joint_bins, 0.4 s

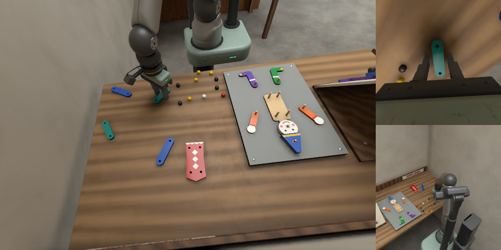R joints 35 19 3 119 -1 43 -167, 401 -231 16, 0 0 -100, -71 -71 0, 38. Torso joints 382. Camera 853 -127 517, -51 -3 -86, 10 99 -9

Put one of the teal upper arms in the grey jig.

128 128 128 128 128 127 128 0 128
